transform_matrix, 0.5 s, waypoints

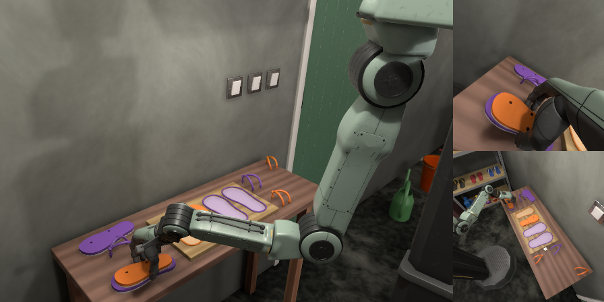R 552 219 835, 4 5 -100, 97 -26 3, 62, tips 19 15 149, 30 96 150, 8 97 150, -13 48 80. Camera -122 769 1616, 54 -73 -43, -79 -62 5
matrix: 0.256 0.966 0.043 0.552 0.965 -0.258 0.047 0.219 0.056 0.030 -0.998 0.835; gripper: 0.062; thumb: 0.019 0.015 0.149; index: 0.030 0.096 0.150; middle: 0.008 0.097 0.150; ring: -0.013 0.048 0.080

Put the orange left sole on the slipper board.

gripper: 0.041; thumb: 0.020 0.022 0.148; index: 0.031 0.091 0.150; middle: 0.008 0.089 0.150; ring: -0.013 0.048 0.079
